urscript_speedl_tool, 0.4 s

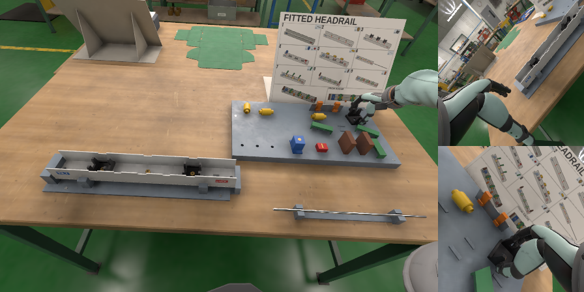R 488 449 531, 0 100 0, -11 0 99, 38, tips 13 14 104, 20 64 105, 4 64 105. L -431 334 155, 0 100 0, -13 0 -99, 81, tips 13 10 103, 18 -89 104, 3 -90 105. Base. Head -18 42. Camera 467, 3 76 65, 100 -4 0

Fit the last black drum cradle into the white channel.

speedl(in_tool([0.005, -0.002, 0.001, 0.00, 0.00, 0.00]), a=5) # right
rq_move(182) # right
set_thumb([0.000, 0.000, 0.000]) # right
set_index([0.000, 0.000, 0.000]) # right
set_middle([0.000, 0.000, 0.000]) # right
speedl(in_tool([0.000, 0.000, 0.000, 0.00, 0.00, 0.00]), a=5) # left
rq_move(0) # left
set_thumb([0.000, 0.000, 0.000]) # left
set_index([0.000, 0.000, 0.000]) # left
set_middle([0.000, 0.000, 0.000]) # left
set_base([0.000, 0.000, 0.000])
set_head([0.00, 0.00])
